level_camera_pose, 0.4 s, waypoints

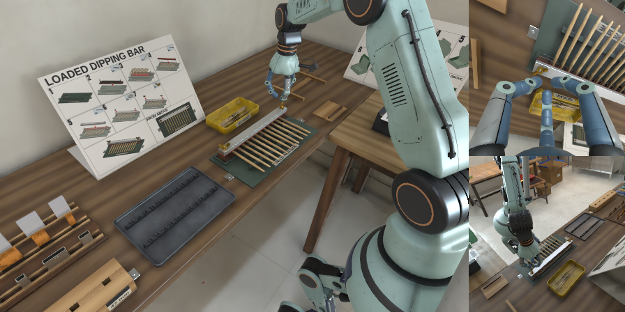R 165 532 883, 0 100 0, -76 0 -65, 17, tips 0 -18 146, 14 8 145, -14 8 145. Base. Camera 634, 1 68 73, 100 -2 0
R541633471500600500424500435017t500500500i500500500m500500500 B500500500

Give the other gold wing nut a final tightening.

R543633473501600500436501423022t500498501i502501501m497501501
